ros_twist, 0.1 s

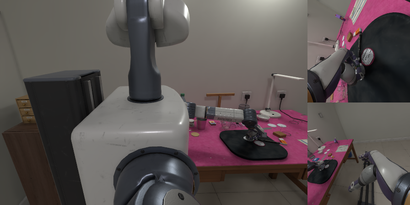R 507 -66 305, 10 74 -67, 99 -11 2, 96, tips 15 -12 123, 21 106 124, 4 106 125, -13 107 122, -28 104 102. L 655 476 19, -6 37 -93, -98 -21 -2, 0, tips 18 -35 106, 19 -56 107, 7 -44 68, -10 -40 60, -21 -39 55. Base. Camera 70 -315 533, -1 95 -32, 100 0 -3

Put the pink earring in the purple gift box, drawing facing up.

right_twist: {linear: {x: 0.000, y: 0.000, z: 0.000}, angular: {x: 0.00, y: 0.00, z: 0.00}}
right_gripper: {position: 0.096}
right_thumb: {thumb_x: 0.000, thumb_y: 0.000, thumb_z: 0.000}
right_index: {index_x: 0.000, index_y: 0.000, index_z: 0.000}
right_middle: {middle_x: 0.000, middle_y: 0.000, middle_z: 0.000}
right_ring: {ring_x: 0.000, ring_y: 0.000, ring_z: 0.000}
right_little: {little_x: 0.000, little_y: 0.000, little_z: 0.000}
left_twist: {linear: {x: 0.000, y: 0.000, z: 0.000}, angular: {x: 0.00, y: 0.00, z: 0.00}}
left_gripper: {position: 0.000}
left_thumb: {thumb_x: 0.000, thumb_y: 0.000, thumb_z: 0.000}
left_index: {index_x: 0.000, index_y: 0.000, index_z: 0.000}
left_middle: {middle_x: 0.000, middle_y: 0.000, middle_z: 0.000}
left_ring: {ring_x: 0.000, ring_y: 0.000, ring_z: 0.000}
left_little: {little_x: 0.000, little_y: 0.000, little_z: -0.010}
cmd_vel: {linear: {x: 0.000, y: 0.000}, angular: {z: 0.00}}
